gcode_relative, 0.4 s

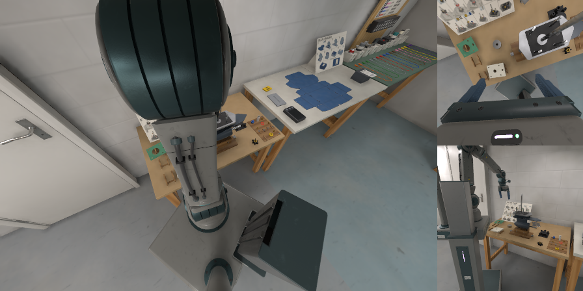R 303 -271 405, 13 -14 -98, -72 -69 0, 110. Base. Head -59 55. Camera -39 88 872, 30 -49 -82, -86 -51 0

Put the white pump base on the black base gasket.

G91 G1 X22.8 Y37.2 Z-56.6 A-1.8 B-1.0 C-16.5 S110.0
